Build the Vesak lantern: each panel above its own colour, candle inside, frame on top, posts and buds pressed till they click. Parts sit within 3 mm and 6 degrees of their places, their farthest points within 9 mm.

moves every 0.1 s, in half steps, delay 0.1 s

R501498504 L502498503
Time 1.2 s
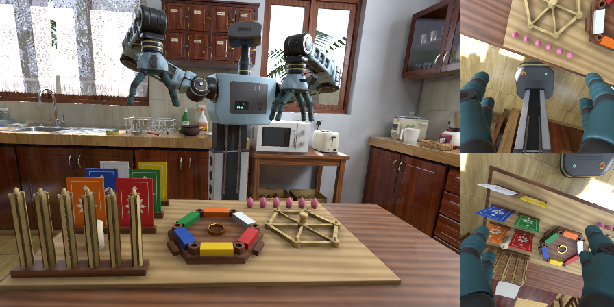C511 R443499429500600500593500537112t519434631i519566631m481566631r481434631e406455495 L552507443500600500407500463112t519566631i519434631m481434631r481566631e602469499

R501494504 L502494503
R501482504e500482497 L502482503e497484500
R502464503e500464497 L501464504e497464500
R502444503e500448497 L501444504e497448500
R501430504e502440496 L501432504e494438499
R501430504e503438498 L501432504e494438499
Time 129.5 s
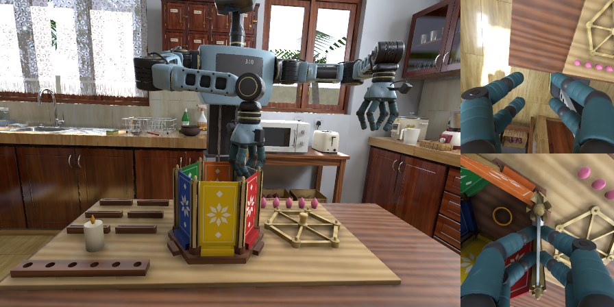C511 R512544399500600502583499556000t519494631i519508631m481507630r481494630e442479427 L618511435500600500402500478032t519524631i519476631m481476631r481524631e632461511

Rt500507497i500489495m500491496r500508496
R498498501t499500500i500501500m500501500r500501500
Rt499498500i500502500m500502500r500498500
R498496501t500496500i500504500m500504500r500496500
R497484502t500488500i500510500m500510500r500489500
R497466502t500478499i500520499m500521500r500478500
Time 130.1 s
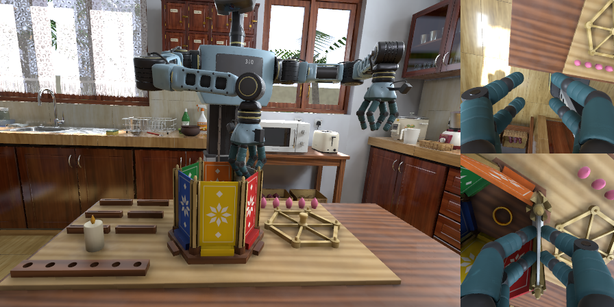C511 R512544399500600502583499556001t519493631i519510631m481510631r481492631e442479427 L618511435500600500402500478032t519524631i519476631m481476631r481524631e632461511

R497438502t500482499i500516499m500516500r500483500
R493416500500498500500i500510500
R464416491501488502500t500497500r500496500
R430432482504476505500
R396458472505466506500
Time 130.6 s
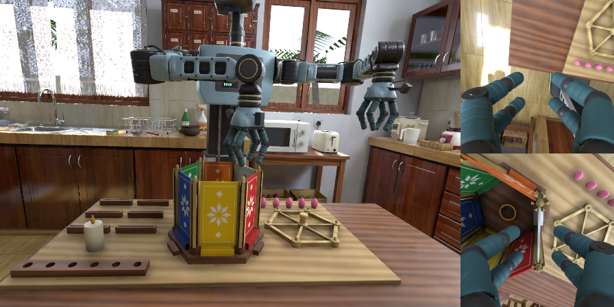C511 R511532398500600501582499558040t519472631i519528631m481527631r481473631e440474426 L618511435500600500402500478032t519524631i519476631m481476631r481524631e632461511

R375480465503458508500
R364492463504456509500
R361498462504454509500
R361498462504454509500
R361498462504454509500
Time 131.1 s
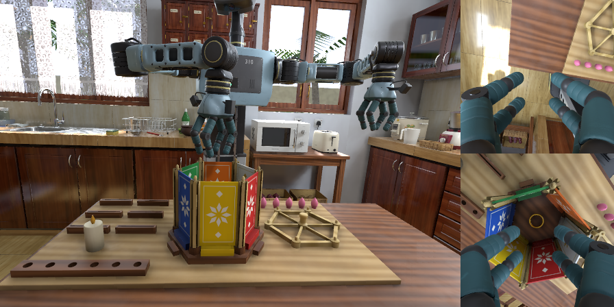C511 R488527391495600503563501578040t519472631i519528631m481528631r481472631e425470429 L618511435500600500402500478032t519524631i519476631m481476631r481524631e632461511

R363498461503454510500
R363500461503454510500
R361500462503454510500
R361500462504454509500
R361498462504454509500e462486525
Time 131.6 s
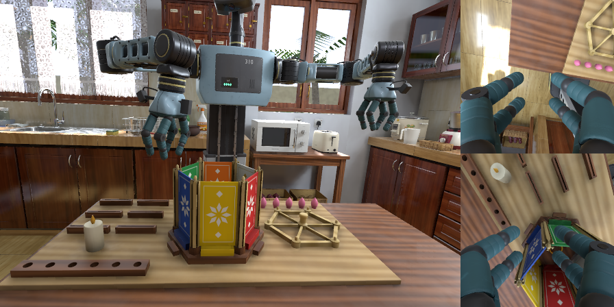C511 R463527383488599503538502592040t519472631i519528631m481528631r481472631e412468435 L618511435500600500402500478032t519524631i519476631m481476631r481524631e632461511

R363500461504454509500e466484525
R367512463503456510500
R376528466501458509500
R402560475500468507500
R434592484501478504500
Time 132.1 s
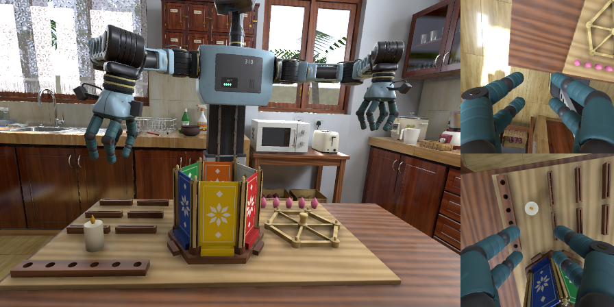C511 R436528375482598501507500600040t519472631i519528631m481528631r481472631e405466440 L618511435500600500402500478032t519524631i519476631m481476631r481524631e632461511

R465614493500488503500
R486622498
R497606502
R502584503
R502552503
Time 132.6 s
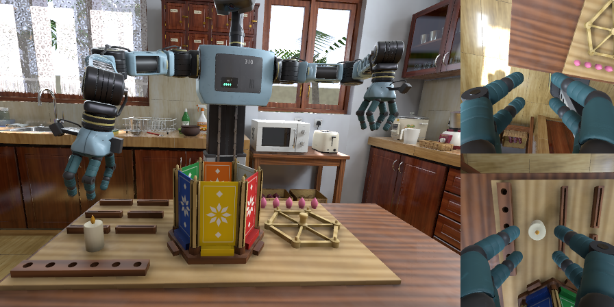C511 R424549372479598500495499600040t519472631i519528631m481528631r481472631e407473440 L618511435500600500402500478032t519524631i519476631m481476631r481524631e632461511

hold
hold
hold
hold
hold
hold
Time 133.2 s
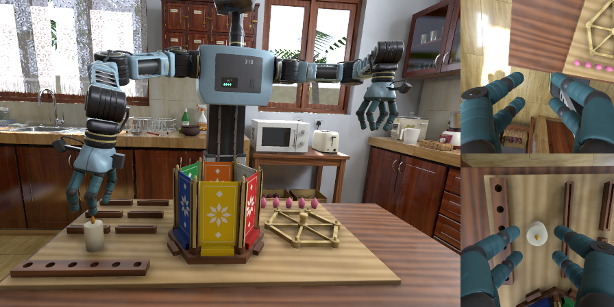C511 R425556372479598499495500600040t519472631i519528631m481528631r481472631e408475439 L618511435500600500402500478032t519524631i519476631m481476631r481524631e632461511

R502498503
R504498502
hold
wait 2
R500518503
R500540503500498500500
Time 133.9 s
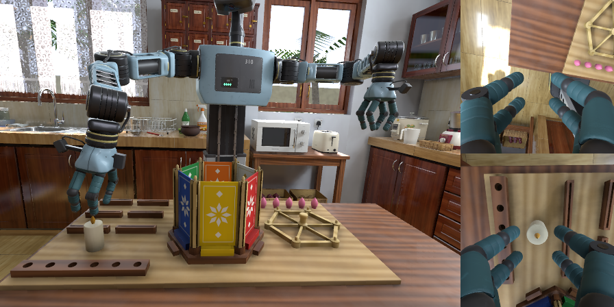C511 R425556372479598499495500600040t519472631i519528631m481528631r481472631e409475439 L618511435500600500402500478032t519524631i519476631m481476631r481524631e632461511

R500564503
R500574503
R500568503
R498554504
R498534504
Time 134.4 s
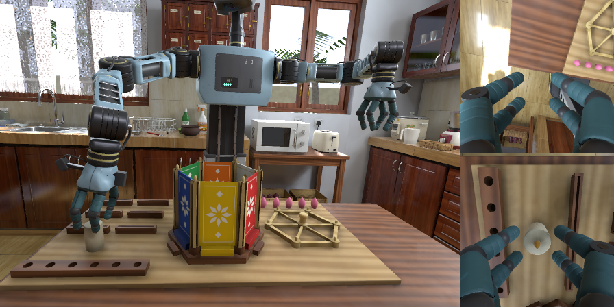C511 R425567372479598499494499600040t519472631i519528631m481528631r481472631e413480438 L618511435500600500402500478032t519524631i519476631m481476631r481524631e632461511

R500516503
hold
hold
hold
Rt500506500i500494500m500494500r500506500
R498500501500502500500t500512500i500488500m500488500r500512500
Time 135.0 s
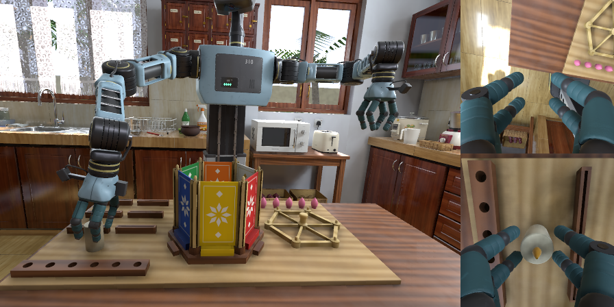C511 R425571372479598499494500600040t519472631i519528631m481528631r481472631e415483438 L618511435500600500402500478032t519524631i519476631m481476631r481524631e632461511

Rt500512500i500488500
Rt500511500i500488500m500489500r500511500
Rt500503499i500494498m500495499r500505499
Rt500506497i500488495m500489496r500510496
Rt500509495i500483492m500485493r500515493
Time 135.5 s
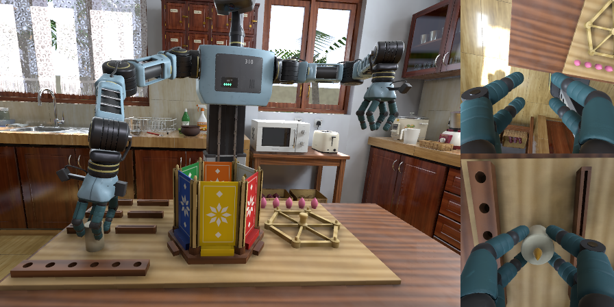C511 R425572372479598499495500600019t519483632i519518632m481518632r481483632e415483437 L618511435500600500402500478032t519524631i519476631m481476631r481524631e632461511

Rt500507497i500488495m500489495r500511495
hold
R500494503
R500480503r500511496
R500462503
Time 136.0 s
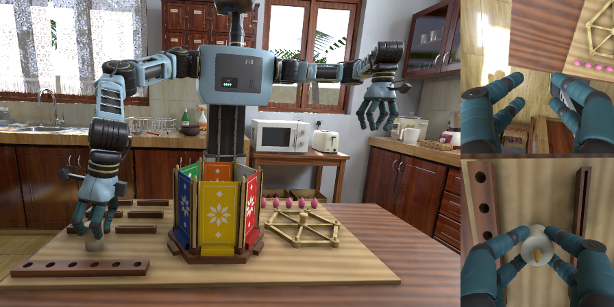C511 R425572372479598499495500600016t519484630i519516631m481516630r481484630e415483437 L618511435500600500402500478032t519524631i519476631m481476631r481524631e632461511

R500440503
R500420503
R500398503
R500380503t499507498i500487495m500488496r500513495
R500368503t499508497i500485494m500487495r500515494
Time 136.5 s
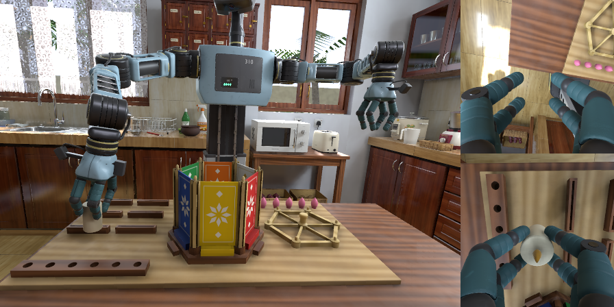C511 R425557372479598499495500600016t519484630i519516631m481516630r481484630e410477439 L618511435500600500402500478032t519524631i519476631m481476631r481524631e632461511

R500360503t499510497i500484493m500485494r500517493
R501356502t500510496e482446506
R507356502
R530372508
R562394514
